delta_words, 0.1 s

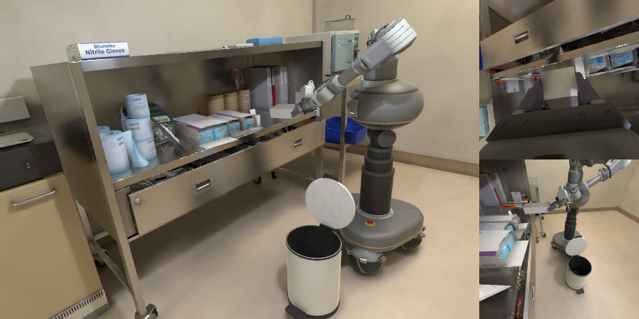R 277 322 1462, -41 52 75, -87 0 -48, 61. Camera 1180, -3 35 94, 100 9 0

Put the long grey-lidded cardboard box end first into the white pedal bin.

R right 11 down 16 near 65 tipnear 8 ccw 1 tipright 4 close 3
